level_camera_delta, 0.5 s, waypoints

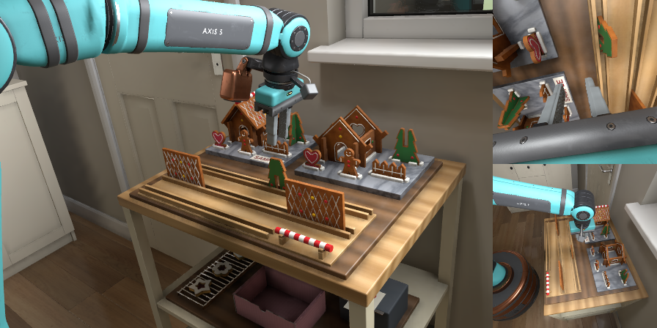R 22 363 898, -13 98 12, -64 0 -77, 31. Camera 482, -5 42 90, 99 13 0

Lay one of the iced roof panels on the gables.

R326496475532499539500
